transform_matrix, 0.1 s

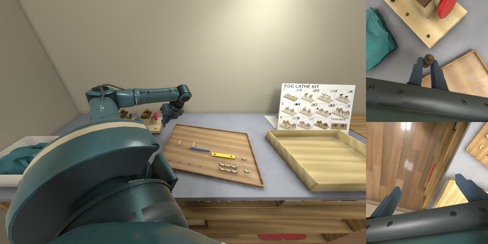R 479 -95 334, 0 0 -100, 0 100 0, 110. L 297 598 121, -28 44 -85, 95 5 -29, 16. Base. Head 57 34. Camera 77 74 498, 45 69 -57, 84 -54 0
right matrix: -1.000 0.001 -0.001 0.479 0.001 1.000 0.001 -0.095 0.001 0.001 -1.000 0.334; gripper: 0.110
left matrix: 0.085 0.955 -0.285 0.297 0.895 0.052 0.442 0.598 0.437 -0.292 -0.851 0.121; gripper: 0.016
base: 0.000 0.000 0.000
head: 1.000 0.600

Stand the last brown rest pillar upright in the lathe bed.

right matrix: -1.000 0.001 0.000 0.479 0.001 1.000 0.000 -0.095 0.000 0.000 -1.000 0.334
left matrix: -0.031 0.976 -0.215 0.257 0.797 0.154 0.584 0.644 0.603 -0.153 -0.783 0.122; gripper: 0.000
